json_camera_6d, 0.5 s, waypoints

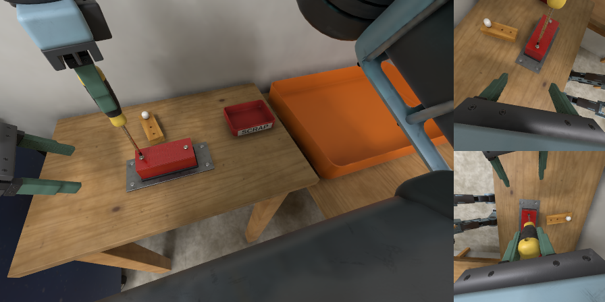R -189 -84 281, -4 60 80, -57 -67 48, 31. L -293 30 339, 49 24 84, 53 68 -50, 85. Base. Camera 399, 0 -59 -81
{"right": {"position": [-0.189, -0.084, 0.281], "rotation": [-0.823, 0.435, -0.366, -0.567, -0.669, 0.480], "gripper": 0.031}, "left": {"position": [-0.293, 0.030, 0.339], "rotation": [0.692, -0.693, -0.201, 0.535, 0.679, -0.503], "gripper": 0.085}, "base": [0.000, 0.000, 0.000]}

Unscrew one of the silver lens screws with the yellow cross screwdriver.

{"right": {"position": [-0.190, -0.084, 0.280], "rotation": [-0.889, -0.386, 0.246, 0.457, -0.719, 0.524], "gripper": 0.000}, "left": {"position": [-0.293, 0.030, 0.339], "rotation": [0.692, -0.693, -0.202, 0.535, 0.680, -0.502], "gripper": 0.085}, "base": [0.000, 0.000, -0.001]}
